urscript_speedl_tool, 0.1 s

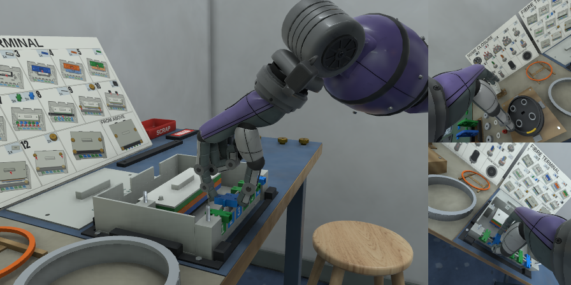R 17 187 456, 0 100 0, -91 0 42, 16, tips 16 26 124, 16 69 126, 6 45 62, -10 43 55. L -212 -10 151, 0 100 0, 91 0 -42, 96, tips 15 12 123, 21 -106 124, 4 -106 125, -13 -107 122. Base. Camera 245, 0 25 97, 100 1 0

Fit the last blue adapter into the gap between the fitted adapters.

speedl(in_tool([0.000, 0.001, 0.022, 0.00, 0.00, 0.00]), a=5) # right
rq_move(253) # right
set_thumb([0.000, 0.000, 0.000]) # right
set_index([0.000, 0.000, 0.000]) # right
set_middle([0.000, 0.000, 0.000]) # right
set_ring([0.000, 0.000, 0.000]) # right
speedl(in_tool([0.000, 0.000, 0.000, 0.00, 0.00, 0.00]), a=5) # left
rq_move(0) # left
set_thumb([0.000, 0.000, 0.000]) # left
set_index([0.000, 0.000, 0.000]) # left
set_middle([0.000, 0.000, 0.000]) # left
set_ring([0.000, 0.000, 0.000]) # left
set_base([0.000, 0.000, 0.00])
